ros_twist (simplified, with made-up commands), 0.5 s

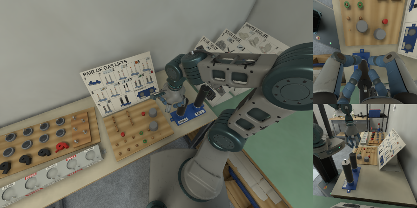R 386 100 214, 9 2 -100, 95 -31 8, 31, tips 0 -25 157, 23 0 156, 0 25 156, -24 0 156. Base. Head 1 57. Camera 10 164 788, 55 1 -84, 2 -100 0

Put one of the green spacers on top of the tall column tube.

twist: {linear: {x: -0.099, y: 0.186, z: -0.113}, angular: {x: -0.03, y: 0.10, z: 0.07}}
gripper: {position: 0.033}
thumb: {thumb_x: 0.000, thumb_y: -0.007, thumb_z: 0.004}
index: {index_x: 0.011, index_y: 0.000, index_z: 0.006}
middle: {middle_x: 0.000, middle_y: 0.006, middle_z: 0.005}
ring: {ring_x: -0.008, ring_y: 0.000, ring_z: 0.006}
cmd_vel: {linear: {x: 0.000, y: 0.000}, angular: {z: 0.000}}
head: {pan: 0.00, tilt: 0.00}
